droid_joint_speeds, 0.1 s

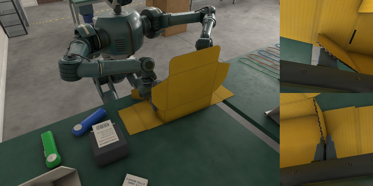R joints 99 31 -103 111 -110 78 -92, 484 -96 836, 40 -4 -92, -9 -100 0, 2. L joints 103 53 -108 110 93 -76 47, 446 224 823, 7 -5 -100, -16 -99 3, 0. Torso joints 267. Base. Camera 969 -480 1441, -65 41 -64, 56 83 -5

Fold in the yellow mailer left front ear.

[0.01, 0.00, 0.01, 0.00, 0.01, 0.01, -0.01, 1.00, -0.16, -0.61, 0.14, -0.69, 0.41, -0.09, -0.14, 1.00, -0.006, 0.000, 0.000, 0.00]
